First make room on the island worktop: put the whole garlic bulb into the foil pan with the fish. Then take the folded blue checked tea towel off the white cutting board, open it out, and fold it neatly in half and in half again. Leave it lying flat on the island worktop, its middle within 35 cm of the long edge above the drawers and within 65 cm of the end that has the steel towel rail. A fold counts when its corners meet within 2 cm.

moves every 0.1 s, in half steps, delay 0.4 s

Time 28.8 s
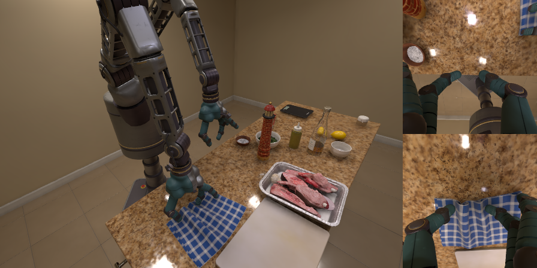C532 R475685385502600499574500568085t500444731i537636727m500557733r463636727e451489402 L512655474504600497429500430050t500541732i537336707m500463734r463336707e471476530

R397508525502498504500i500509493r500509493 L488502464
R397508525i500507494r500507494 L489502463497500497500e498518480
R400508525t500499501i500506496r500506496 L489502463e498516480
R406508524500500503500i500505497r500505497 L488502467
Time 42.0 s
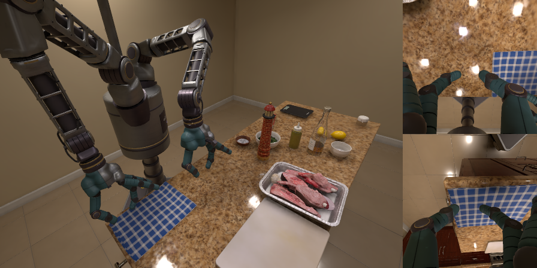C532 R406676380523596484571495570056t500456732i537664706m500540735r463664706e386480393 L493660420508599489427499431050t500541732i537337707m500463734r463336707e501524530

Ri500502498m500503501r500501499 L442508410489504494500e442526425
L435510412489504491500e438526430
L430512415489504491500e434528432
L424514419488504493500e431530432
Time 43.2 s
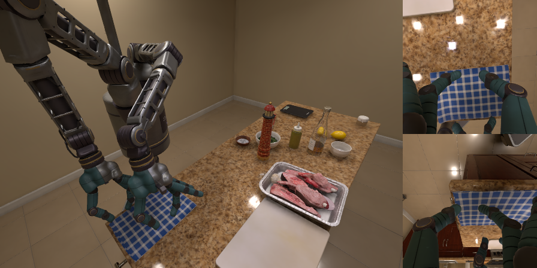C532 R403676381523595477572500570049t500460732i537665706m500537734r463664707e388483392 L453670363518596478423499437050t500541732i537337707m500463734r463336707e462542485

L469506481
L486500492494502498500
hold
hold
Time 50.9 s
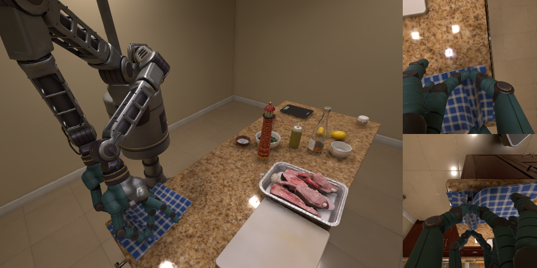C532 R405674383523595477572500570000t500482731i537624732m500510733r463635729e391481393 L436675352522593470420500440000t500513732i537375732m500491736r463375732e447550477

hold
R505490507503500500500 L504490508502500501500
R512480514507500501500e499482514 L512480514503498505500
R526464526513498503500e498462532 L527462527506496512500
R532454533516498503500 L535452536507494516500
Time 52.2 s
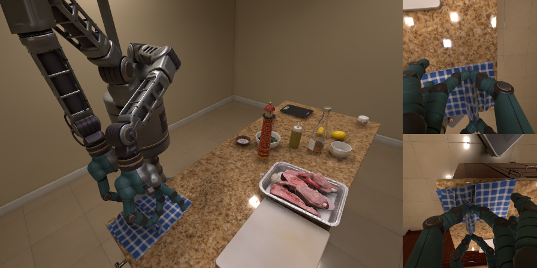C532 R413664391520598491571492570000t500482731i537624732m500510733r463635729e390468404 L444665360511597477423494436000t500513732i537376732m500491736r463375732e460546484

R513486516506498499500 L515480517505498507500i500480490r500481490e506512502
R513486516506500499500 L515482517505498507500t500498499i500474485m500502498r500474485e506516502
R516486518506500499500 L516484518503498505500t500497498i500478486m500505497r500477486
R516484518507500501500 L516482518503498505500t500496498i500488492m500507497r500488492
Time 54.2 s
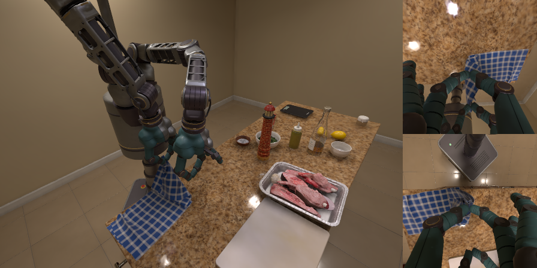C532 R452646430500598521571485569000t500482731i537624732m500510733r463635729e398463410 L485646400486599505430493429000t500513732i537349718m500489735r463349717e488543506

R558546565499498494500e581576460 L558546565508500491500
R552550560499500492500e582570471 L553552558506500489500
R549552554498500490500e583564482 L551554554504498488500
R541552548497500487500e579556494 L542554549503498490500
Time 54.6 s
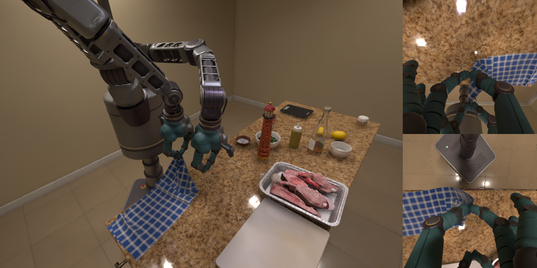C532 R468651445495598520570489571000t500482731i537624732m500510733r463635729e410480394 L500651415488599510431499427000t500513732i537354720m500489735r463353720e496544516

R535550543498500490500 L536552544502500491500
R530544537498500490500 L531546538502500491500
R523540529496498492500 L525542530499500492500i500500501
R517538521498498493500 L518538525498500493500t500499499m500503498e510526513
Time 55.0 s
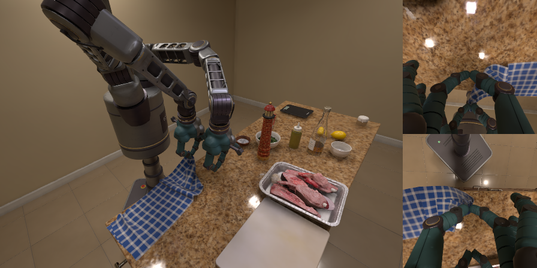C532 R480663457497598518569489571000t500482731i537624732m500510733r463635729e430496388 L513663427495599513432506427000t500514732i537355721m500489735r463355721e501547523

R512534517498500493500 L513534518
R507526513 L509526515497498497500i500501500
R504516508498500496500 L507516511
R501506506 L504506508
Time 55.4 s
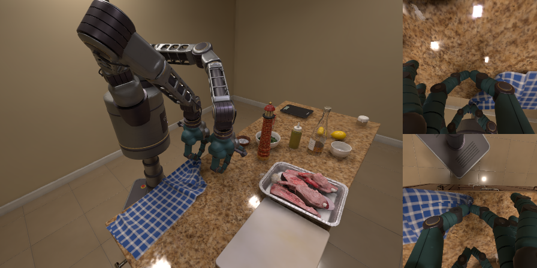C532 R488674465502599516568487572000t500482731i537624732m500510733r463635729e444508387 L520674435500599514433511427000t500514732i537354720m500489735r463355721e504550528

hold
Lm500503499
hold
hold
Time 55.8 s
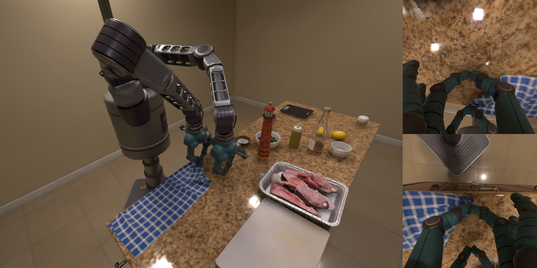C532 R491681468505599515568486572000t500482731i537624732m500510733r463635729e448517386 L523681438502599512434510426000t500514731i537356721m500489734r463355721e506554531

hold
R497498500
hold
hold
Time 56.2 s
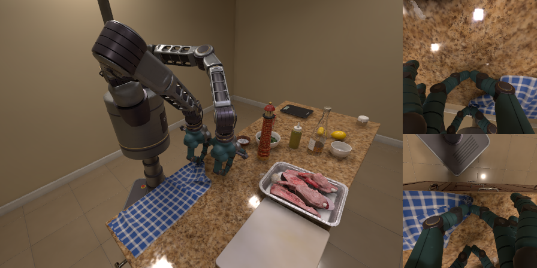C532 R491681468505599515568486572000t500482731i537624732m500510733r463635729e448517385 L523681438502599512434511426000t500514731i537355721m500489735r463355721e506554531

hold
R501498506t500514494i500501500m500478489 Lt500500499i500499500m500502499
R504500508t500503497i500514493m500492495r500512492 Lt500512501i500493496m500489501r500494496
R507500511t500487500i500522488m500515500r500523484 Lt500529501i500486490m500473501r500486490
R507498511t500478501i500533479m500527501r500531476 Lt500534501i500483487m500465501r500483487
R507490511t500477501i500525483m500530502r500524481 Lt500527500m500471500r500487490
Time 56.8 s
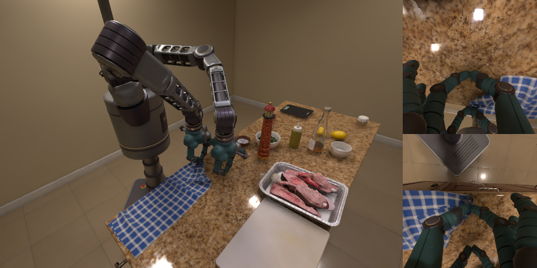C532 R491681468505599515568486572000t500482731i537624732m500510733r463634729e448517385 L523681438502599512434511426000t500514731i537355721m500489735r463355721e506554531

R505482509t500486501i500517487m500517502r500512489 Lt500516499m500484499
R499462504i500508493r500505495e492470507 Lm500494499
R489446494r500501499e474448507 Lt500503500
R469446472502500501500r500501499e449432503
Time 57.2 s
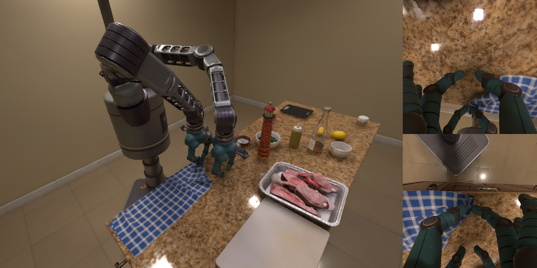C532 R492682469505599515568485572020t500473731i537646720m500521733r463652717e450519386 L523681438502599512434511426041t500536732i537342712m500466736r463342712e506554531

R448458450e427432498 L496496502m500501500
R434474432504500501500e413440494 L496494499500502497500
R425486424504502501500e408448496 L493492497t500499500
R421492419503502503500e412452498 L489486494501504496500m500501500
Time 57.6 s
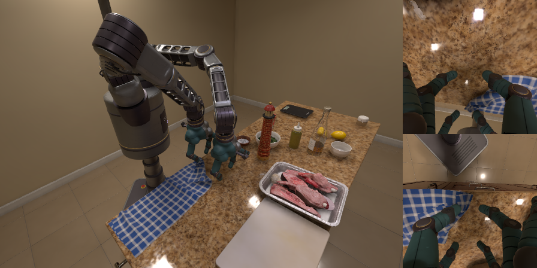C532 R492675469506599514568486572051t500460732i537664707m500538735r463664706e448512387 L523681438502599512434510426072t500551732i537336707m500451735r463336707e506554531

R420492420503502503500e417456505 L486482492501506496500
R423492420503502503500e421458509 L481476485501508493500
R423492420502502504500e426466510 L475472483502510491500
R421494419e430474508 L469468478502512491500
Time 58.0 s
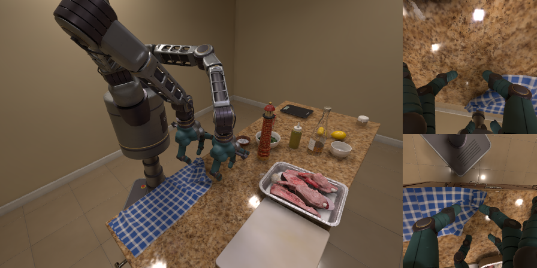C532 R480669456505598517567484572051t500460732i537664706m500538735r463664706e430497387 L523681438503599512433511427072t500552732i537336707m500451735r463336707e505553531

R420496420e431482506 L470466476503514490500
R422498422496502505500e434488506 L466468475505514491500
R421500423 L463472476505514491500
R422504425493502505500 L462476477503514490500
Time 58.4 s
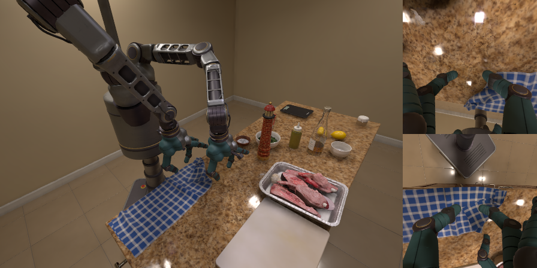C532 R464667439505598520568482571051t500459732i537664706m500538735r463664706e411487389 L520677435508599513429515431071t500551732i537336707m500452735r463336707e503549527

R421506426492502504500 L459478480504514488500
R421510426489502504500 L457486483506514489500
R420512428487502503500e469498506 L454490484506516489500e469500459
R420512428486502504500e473500504 L450498486506516489500
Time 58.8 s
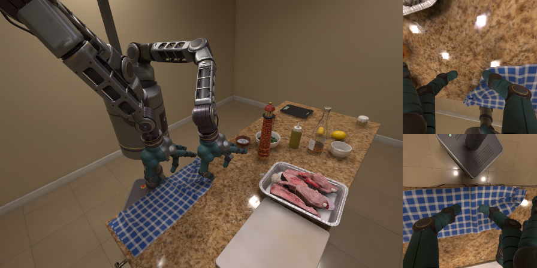C532 R447667421504598520569483571051t500459732i537664706m500538735r463664706e395483391 L513671429517598514424522439071t500551732i537336707m500452735r463336707e499544521

R420512428486502504500 L450502488506514489500
R420512428485502503500 L455502489506512489500
R424512429485502503500 L458502492506512492500
R432510438487502503500 L465502495505510494500
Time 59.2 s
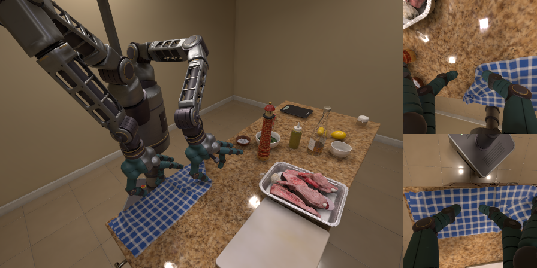C532 R431670405503599514570488570051t500459732i537664706m500538735r463664706e385481393 L505668424527595516420531449071t500551732i537336707m500452735r463336707e493540513

R443506449490502502500e483510496 L474502497504506495500
R461502466492500504500e488508496 L481500498501504498500
R476500478493500502500 L488498498501502498500
R492498491 L494496501500502500500
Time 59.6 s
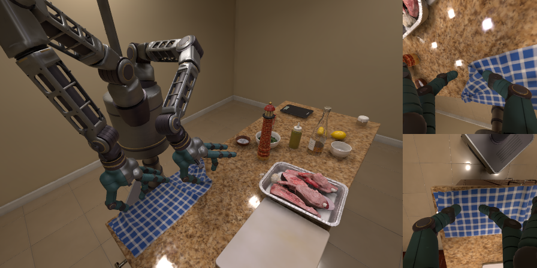C532 R414674389502600506571495570051t500459732i537664706m500538735r463664706e380481394 L495670422535592517418539459071t500551732i537336707m500452735r463336707e486539505

hold
R499496502
R497496503
R497498503499500502500 L497498503500498500500
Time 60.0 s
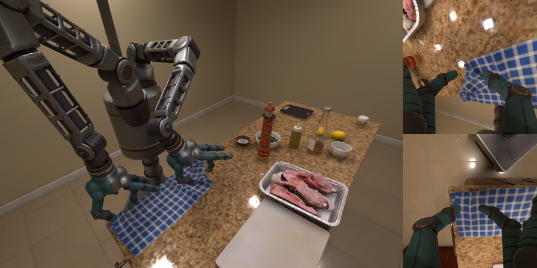C532 R405676380501600501572499570051t500459732i537664706m500538735r463664706e376482394 L492670421539591518418543463071t500551732i537336707m500452735r463336707e483539502

R499506504497500503500 L498502506500492497500
R502514507495500503500 L500510510502484494500
R504522508493500505500 L502518514506474489500e468540467
R504528508492500507500e503542471 L503522518507466488500e459552459
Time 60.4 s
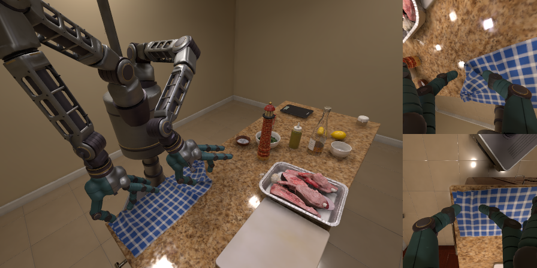C532 R405676380500600500572500570051t500459732i537664706m500538735r463664706e377482394 L492670421538591517417542463071t500551732i537336707m500452735r463336707e483539502

R502526504495500506500e500540474 L506524525507470488500e464548466
R500518503e495532481 L511522532507478488500
R499512504e494522485 L516514538505486491500
R498508506e494520488 L517506539503492497500
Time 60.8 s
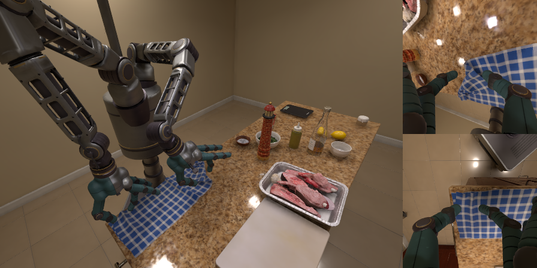C532 R405679380498600497572504570051t500459732i537664706m500538735r463664706e378485392 L492673422539589524424546454071t500551732i537336707m500452735r463336707e480543499

R497504503e496514492 L520502542501496498500
Re498514493 L522498543500496500500
L521496540500496500500
Rm500503501 L521496540500496500500
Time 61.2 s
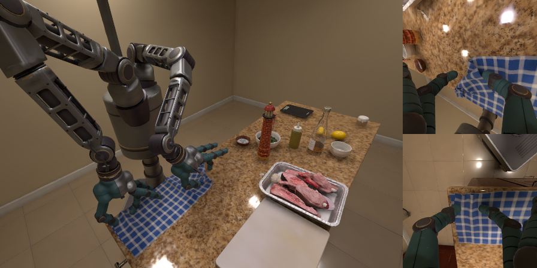C532 R406684380495600495571507570050t500459732i537664706m500537734r463664706e377491388 L495678429540584536437554444071t500551732i537336707m500452735r463336707e476550495

L523496542502496501500
Rm500504502 L527496543502496501500
R496502502 L529496544502494501500e526502528
L530496542499494502500e527500530
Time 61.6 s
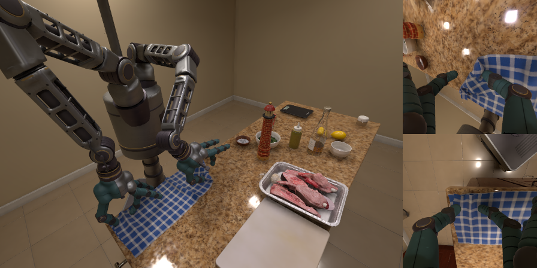C532 R406684381495600496572506570048t500459732i537664706m500536734r463664706e377491388 L499679438540584537439554442071t500551732i537336707m500452735r463336707e482548500

Rm500504502 L533496542e528498533
L535496543499496502500e528496535
Rm500505502 L536496542499496504500t500499500e528500535
L539496541499496504500
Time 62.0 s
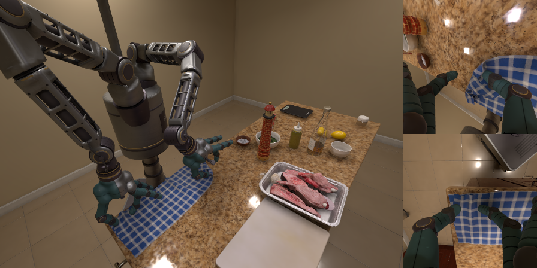C532 R406685381496600496571506570049t500459732i537664706m500536734r463664706e377491388 L505679446538584538441554440071t500551732i537336707m500452735r463336707e488545507

L540498540497496503500
Rm500505503 L542498537496496502500
Rm500506503 L544498535497496503500
L544498535497496503500e524506540
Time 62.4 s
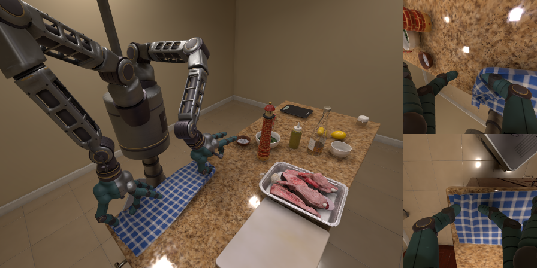C532 R406684381496600496572506570049t500459732i537664706m500536734r463664706e377491388 L513678455536586537441551437071t500551732i537336707m500452735r463336707e496543516

L546498535496496502500t500498500
L546498535496496502500
L545500534497498503500t500498500
L541500533496498505500
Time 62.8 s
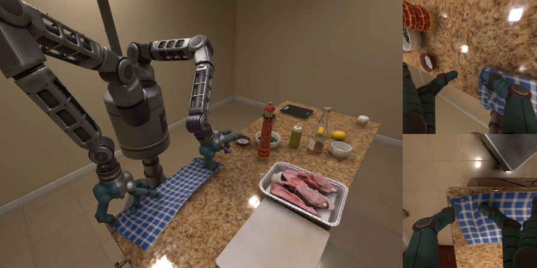C532 R406684381496600496572506570049t500459732i537664706m500537734r463664706e377491388 L521679462532588536441548435072t500552732i537336707m500452735r463336707e501541525

Rm500506502 L534498528496496502500
L525496520
L510496510
L500496503500500500500t500500499
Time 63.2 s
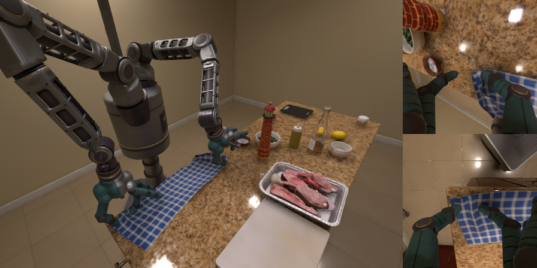C532 R406684381496600496571506570050t500459732i537664706m500537735r463664706e377491388 L531680469529590534441545432071t500551732i537336707m500452735r463336707e506541534

hold
Lt500501500
L497498503
hold
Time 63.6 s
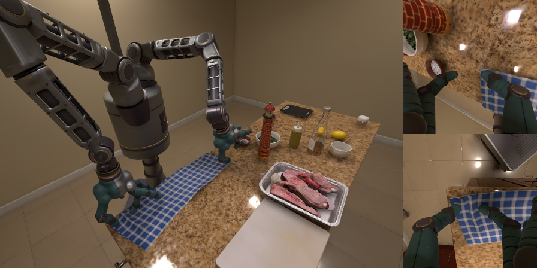C532 R406684381496600496572506570050t500459732i537664706m500538735r463664706e377491388 L537680473527591532442542430070t500550732i537336707m500452735r463336707e509540540

hold
L497498500
hold
hold
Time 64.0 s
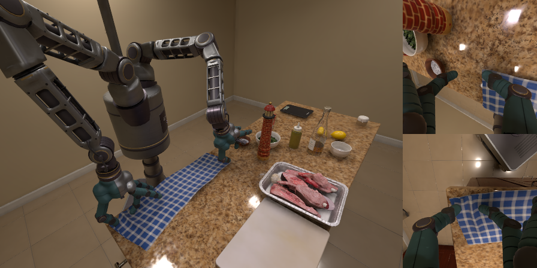C532 R406684381496600496571506570050t500459732i537664706m500538735r463664706e377491388 L537680473527591533442542430070t500550732i537336707m500452735r463336707e509540540

hold
hold
hold
hold
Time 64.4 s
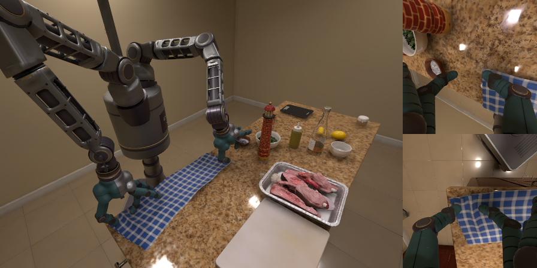C532 R406684381496600496572506570050t500459732i537664706m500538735r463664706e377491388 L537680473527591533442542430070t500551732i537336707m500452735r463336707e509540539

hold
hold
hold
L489492504497502500500t500497500m500504500e504502508
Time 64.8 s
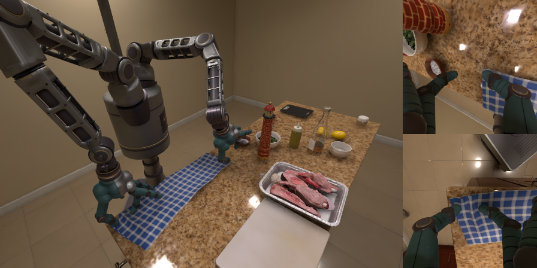C532 R406684381496600496572506570050t500459732i537664706m500538735r463664706e377491388 L537680473527591533442542430070t500551732i537336707m500452735r463336707e509540539

L477484507493504505500t500491500m500509500e510494523
L456474511490506510500t500498500m500503500r500501500e515478545
L442464512486510514500t500491498i500504503m500512497r500504503e518468561
Rm500506502 L436466513485526522500t500497500i500500499m500504500r500499499e521472573
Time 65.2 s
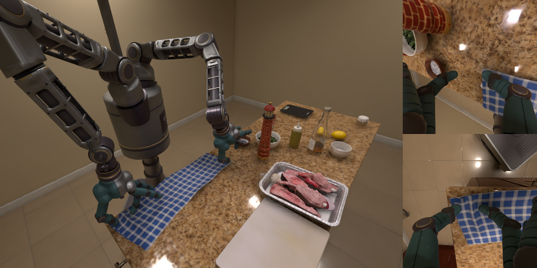C532 R406684381496600496572506570050t500459732i537664706m500538735r463664706e377491388 L537680473527591533442542430070t500551732i537336707m500452735r463336707e509540539

L442474512490542525500t500496500i500499499m500504500e519484572
L457488512496552525500t500497501e515498555
L470500509500558523500t500495499i500502502m500509498r500503503e512512543
L478502508501560521500t500499500i500501500m500500501r500501500e511520534
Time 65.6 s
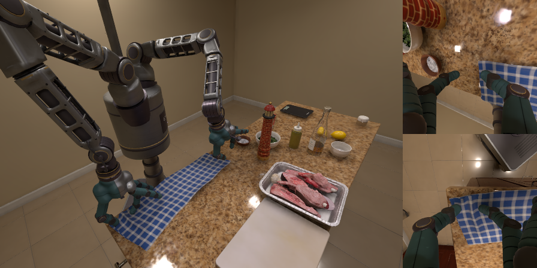C532 R406684381496600496571506570050t500459732i537664706m500538734r463664706e377491388 L529676474523594524436534431058t500545732i537337708m500459734r463338708e512535549

L479502507501558521500t500496499i500501501m500505499r500502502e511522534
L481502508499558517500t500500501i500498498m500496501r500498498e509520530
L479504507497560516500
L482504506496560515500r500499499
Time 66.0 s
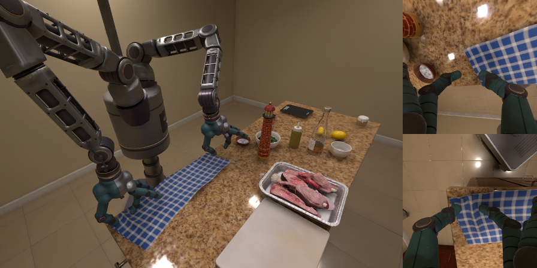C532 R406684381496600496572506570050t500459732i537664706m500538734r463664706e377491388 L519673476515598512411519459048t500540732i537336707m500464734r463336706e515532562

L488504506497558513500e507524523
L499510504500558510500e506530512
L508514499502560510500e503528500
L515514497502560510500e502530488
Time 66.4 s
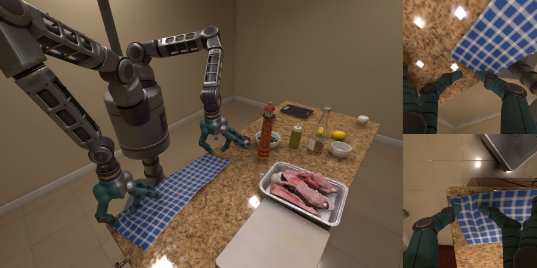C532 R406684381496600496571506570050t500459732i537664706m500538734r463664706e377491388 L515674476507600506400507504046t500539732i537337707m500465734r463336707e517536570

L517514495504560508500e501532486
L517512495502554507500
L513514497501544506500
L508518499499528502500
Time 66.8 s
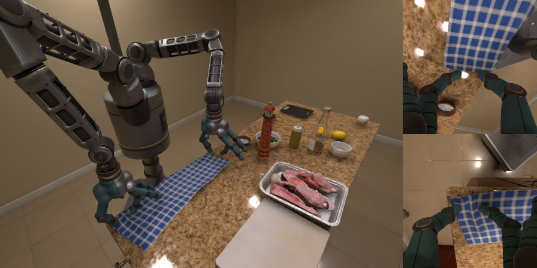C532 R406684381496600496572506570050t500459732i537664706m500538734r463664706e377491388 L514677477501600503412499548048t500539732i537336706m500464734r463335706e518540574

L506522499500512500500
L505520497
L509514492500500497500
L517506485
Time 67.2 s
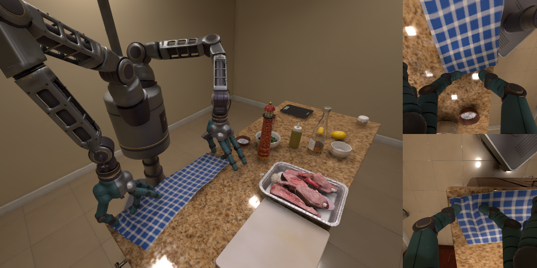C532 R406684381496600496571506570050t500459732i537664706m500538734r463664706e377491388 L518680475495600506439493579048t500539732i537336706m500464734r463335706e518546572

L525502479e498522478
Re503512493 L530500475m500495502
L531500474m500494503
L530502475m500494503
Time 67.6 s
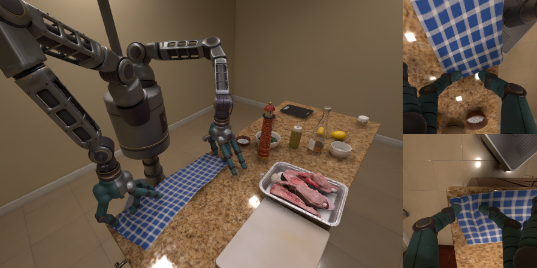C532 R406684381496600496572506570050t500459732i537664706m500538734r463664706e377491388 L520685474495600506444492583045t500539732i537336706m500466733r463335706e518549570

Rm500505503 L528500474m500491503
L526496477m500491503
L521488483m500490503
L508468496500498497500m500491503
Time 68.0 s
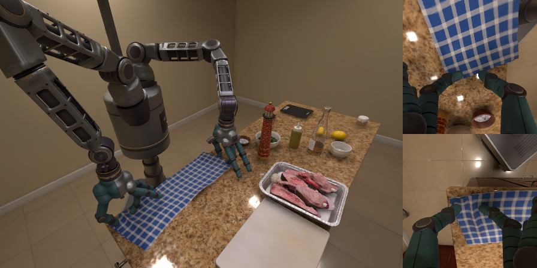C532 R406684381496600496572506570050t500459732i537664706m500538734r463664706e377491388 L526685469495600506444492583043t500539732i537336706m500468733r463336706e517553565

L488448508498496496500m500495501
Rm500506502 L464452522495490496500m500502499e507462536
L443476536495484496500m500505498e508474547
L434496544495482496500e507480549
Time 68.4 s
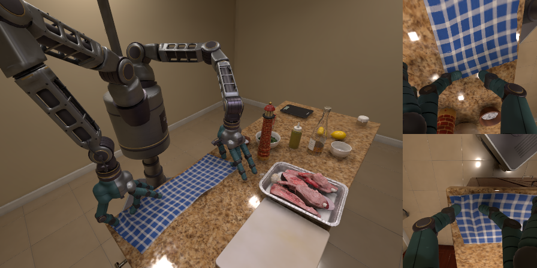C532 R406684381496600496572506570050t500459732i537664706m500538735r463664706e377491388 L531684464495600506444492583049t500539732i537336706m500462735r463335706e516553560

L438500542494482498500m500503499e505480542
L451502532497488500500e503494528
L471500520499492502500
L485498509
